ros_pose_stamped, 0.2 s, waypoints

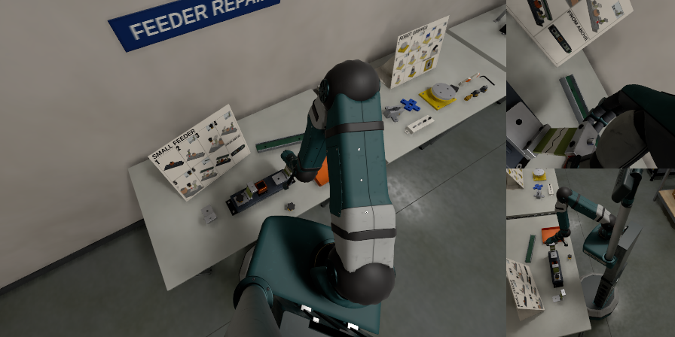R 450 168 1021, 24 -22 -94, 68 73 0, 44, tips 16 16 125, 22 75 126, 5 75 125. Base. Head 19 65. Camera -2 193 1866, 41 14 -90, 32 -95 0
pose: {position: {x: 0.4498, y: 0.1681, z: 1.0211}, orientation: {x: 0.359, y: 0.918, z: -0.060, w: 0.155}}
gripper: {position: 0.0440}
thumb: {thumb_x: 0.0157, thumb_y: 0.0159, thumb_z: 0.1245}
index: {index_x: 0.0219, index_y: 0.0747, index_z: 0.1257}
middle: {middle_x: 0.0046, middle_y: 0.0752, middle_z: 0.1254}
base: {forward: 0.0000, left: 0.0000, turn_left: 0.000}
head: {pan: 0.327, tilt: 1.129}

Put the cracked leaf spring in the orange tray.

pose: {position: {x: 0.4660, y: 0.1528, z: 1.0321}, orientation: {x: 0.377, y: 0.911, z: -0.065, w: 0.156}}
gripper: {position: 0.0292}
thumb: {thumb_x: 0.0174, thumb_y: 0.0451, thumb_z: 0.1173}
index: {index_x: 0.0208, index_y: 0.0553, index_z: 0.1212}
middle: {middle_x: 0.0047, middle_y: 0.0638, middle_z: 0.1224}
